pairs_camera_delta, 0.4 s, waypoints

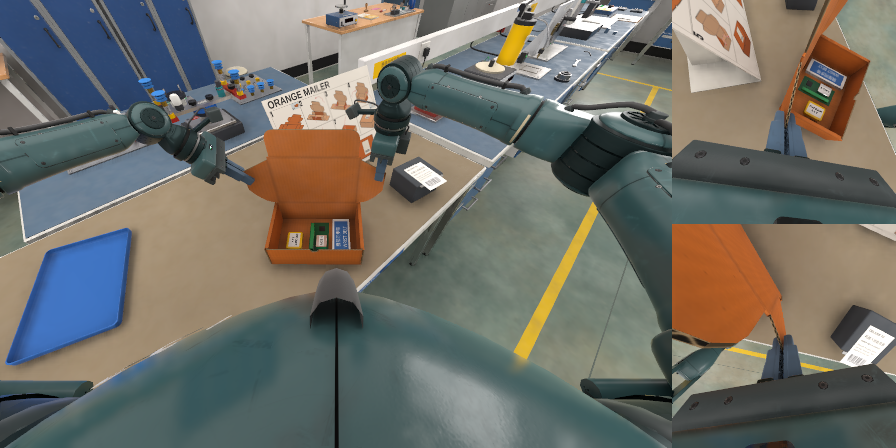R 107 -120 562, -1 60 80, 31 -75 58, 3. L -217 -113 573, 60 33 73, 29 76 -58, 3. Base. Head 0 52. Camera 1362, 0 -62 -79

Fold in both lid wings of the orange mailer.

R: position x=-6 y=+15 z=-10 rotation rx=+1.7 ry=+10.1 rz=+14.2 grip=+2 | L: position x=+7 y=+17 z=-10 rotation rx=+1.6 ry=-10.0 rz=-13.9 grip=+2 | base forward=+0 left=+0 turn_left=+0.0
